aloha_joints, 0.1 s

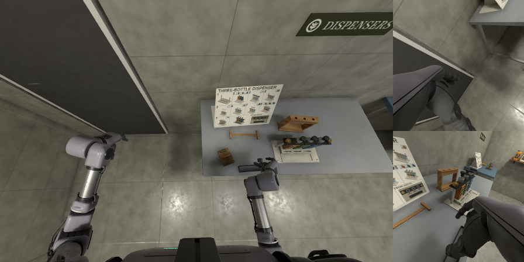R joints -30 8 115 -29 -64 99, 314 -384 142, 35 10 -93, 21 -98 -3, 41, tips 15 8 125, 24 84 126, 5 44 75, -11 41 66, -27 38 60. L joints -6 35 122 29 -88 -2, 394 405 240, -22 22 -95, -92 26 28, 96, tips 15 12 123, 26 -105 124, 5 -106 125, -16 -106 122, -40 -102 103. Torso joints 729. Base. Camera 216 -1 917, 36 -1 -93, -3 -100 0
[-0.112, 0.613, 2.122, 0.510, -1.545, -0.043, 1.00, 0.015, 0.012, 0.123, 0.026, -0.105, 0.124, 0.005, -0.106, 0.125, -0.016, -0.106, 0.122, -0.040, -0.102, 0.103, -0.516, 0.134, 2.007, -0.511, -1.114, 1.725, 0.42, 0.015, 0.008, 0.125, 0.024, 0.084, 0.126, 0.005, 0.044, 0.075, -0.011, 0.041, 0.066, -0.027, 0.038, 0.060, 0.729, 0.000, 0.000, 0.000]

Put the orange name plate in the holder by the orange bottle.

[-0.112, 0.610, 2.123, 0.508, -1.546, -0.044, 1.00, 0.015, 0.012, 0.123, 0.026, -0.105, 0.124, 0.005, -0.106, 0.125, -0.016, -0.106, 0.122, -0.040, -0.102, 0.103, -0.516, 0.136, 2.007, -0.511, -1.114, 1.727, 0.43, 0.015, 0.008, 0.125, 0.024, 0.084, 0.126, 0.005, 0.044, 0.074, -0.012, 0.041, 0.065, -0.027, 0.037, 0.059, 0.729, -0.003, 0.055, 0.001]
